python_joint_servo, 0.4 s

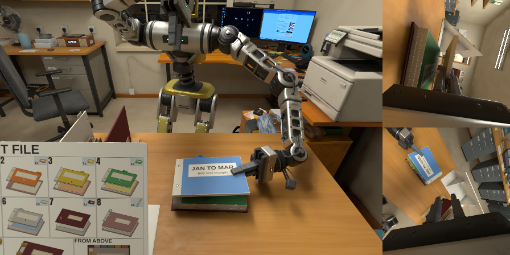R joints 116 -6 -75 79 -103 97 -4, 440 133 1211, 59 13 -80, 81 -5 59, 24. L joints 42 59 -66 54 2 63 -32, 537 353 876, 59 -81 -8, 3 -8 100, 8. Torso joints 404. Base. Camera 995 362 1327, -80 -26 -55, -31 95 1
right.servo_j([2.026, -0.112, -1.301, 1.381, -1.791, 1.686, -0.077])
right.gripper.move(0.024)
left.servo_j([0.727, 1.024, -1.157, 0.940, 0.034, 1.105, -0.556])
left.gripper.move(0.008)
torso.move(0.404)
base.move(0.000, 0.000, 0.000)

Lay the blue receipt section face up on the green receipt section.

right.servo_j([2.026, -0.112, -1.301, 1.382, -1.790, 1.687, -0.076])
left.servo_j([0.725, 1.019, -1.157, 0.931, 0.035, 1.109, -0.559])
left.gripper.move(0.000)
